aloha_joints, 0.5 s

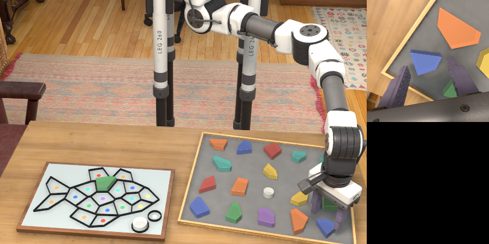R joints -56 95 101 58 81 84 45, 829 304 50, -1 1 -100, -73 -68 0, 54. Torso joints 667. Base. Camera 1680 18 946, -80 -5 -60, -6 100 0
[-0.970, 1.653, 1.761, 1.015, 1.410, 1.459, 0.790, 0.50, 0.667, 0.000, 0.000, 0.000]

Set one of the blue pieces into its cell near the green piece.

[-0.967, 1.623, 1.778, 1.009, 1.424, 1.434, 0.774, 0.50, 0.667, 0.000, 0.000, 0.000]
